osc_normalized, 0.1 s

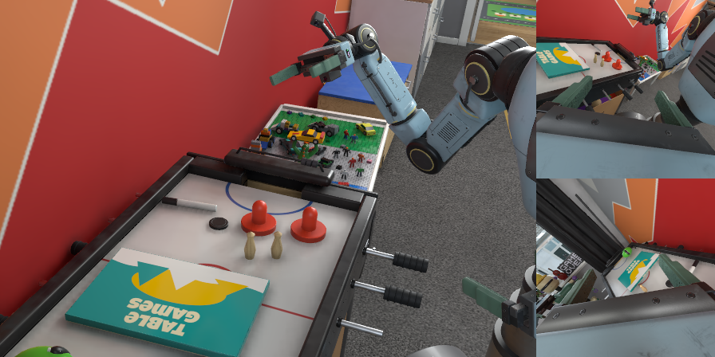R 297 -495 1013, 93 35 -14, 26 -87 -42, 110. L 298 103 955, -5 -97 -25, -99 2 12, 110. Camera 862 499 1416, -40 -77 -49, -90 43 6

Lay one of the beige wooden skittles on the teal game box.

[0.000, 0.000, 0.055, 0.000, 0.000, 0.000, -1.00, 0.001, 0.000, 0.051, 0.000, 0.000, 0.000, -1.00]
